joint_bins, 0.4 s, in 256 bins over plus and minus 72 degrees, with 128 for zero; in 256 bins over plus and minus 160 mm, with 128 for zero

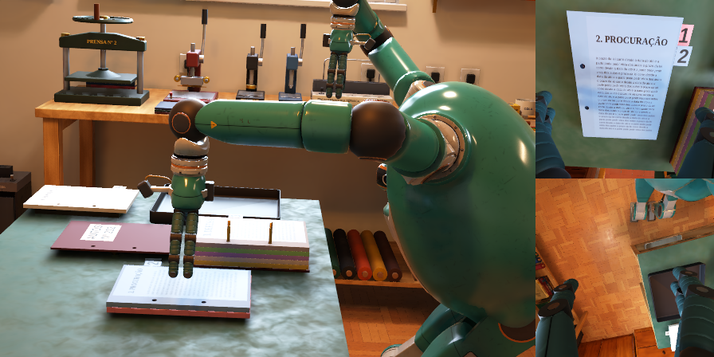R joints 137 89 -54 125 136 -112 -10, 308 -226 280, 0 0 -100, 0 100 0, 126, tips 0 -75 146, 12 74 147, -12 74 147. L joints 76 109 -51 94 105 -85 113, 453 523 76, 1 1 -100, 23 -97 -1, 126, tips 0 98 129, 12 -97 132, -12 -97 132. Torso joints 366. Base. Camera 69 1699 538, 20 -95 -25, -97 -22 5

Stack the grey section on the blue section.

128 128 128 128 128 128 128 255 128 128 128 128 128 128 128 128 128 135 129 138 146 132 117 146 255 128 128 128 128 128 128 128 128 128 128 128 128 128
